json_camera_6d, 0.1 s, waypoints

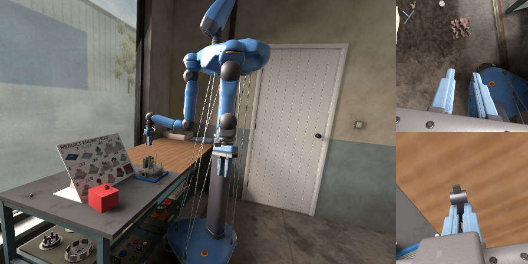R -403 97 1554, -8 98 17, 58 -10 81, 8. L 111 178 801, -9 100 -1, -75 -6 66, 24. Base. Camera 527, 8 -98 -17
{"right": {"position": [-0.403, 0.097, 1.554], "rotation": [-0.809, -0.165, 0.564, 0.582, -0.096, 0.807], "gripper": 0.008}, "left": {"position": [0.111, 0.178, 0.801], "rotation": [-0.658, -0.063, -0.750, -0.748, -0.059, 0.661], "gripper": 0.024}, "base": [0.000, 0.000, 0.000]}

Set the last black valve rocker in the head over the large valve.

{"right": {"position": [-0.384, 0.103, 1.477], "rotation": [-0.826, -0.157, 0.541, 0.558, -0.094, 0.824], "gripper": 0.000}, "left": {"position": [0.111, 0.178, 0.801], "rotation": [-0.658, -0.067, -0.750, -0.748, -0.055, 0.661], "gripper": 0.024}, "base": [0.000, 0.000, 0.000]}
